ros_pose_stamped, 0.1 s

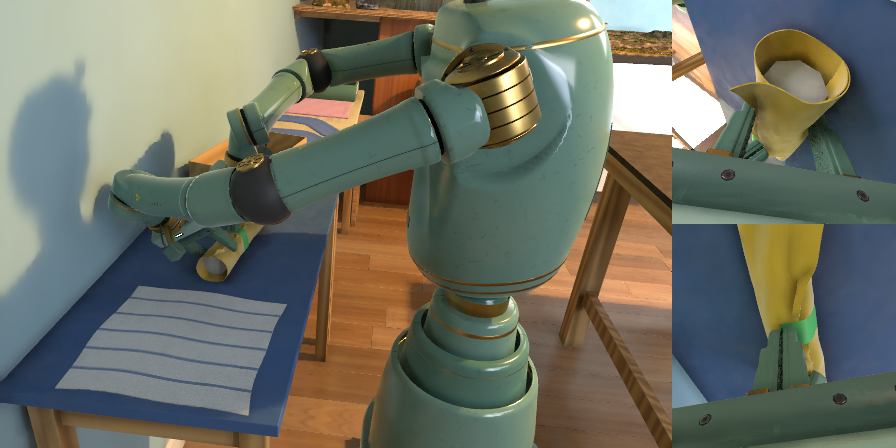R 501 2 63, 18 -3 -98, -98 6 -18, 1. L 511 62 36, -49 -50 -71, 84 -5 -54, 49. Base. Camera 212 940 555, 8 -89 -44, -99 -12 6
right_pose: {position: {x: 0.5011, y: 0.0022, z: 0.0632}, orientation: {x: -0.684, y: 0.724, z: -0.070, w: 0.056}}
right_gripper: {position: 0.0015}
left_pose: {position: {x: 0.5108, y: 0.0621, z: 0.0358}, orientation: {x: -0.619, y: -0.688, z: 0.378, w: 0.018}}
left_gripper: {position: 0.0494}
base: {forward: 0.0000, left: 0.0000, turn_left: 0.000}

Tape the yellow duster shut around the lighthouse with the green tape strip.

right_pose: {position: {x: 0.5026, y: 0.0013, z: 0.0606}, orientation: {x: -0.683, y: 0.725, z: -0.072, w: 0.058}}
right_gripper: {position: 0.0004}
left_pose: {position: {x: 0.5103, y: 0.0621, z: 0.0363}, orientation: {x: -0.619, y: -0.688, z: 0.379, w: 0.018}}
left_gripper: {position: 0.0406}
base: {forward: 0.0000, left: 0.0001, turn_left: 0.000}
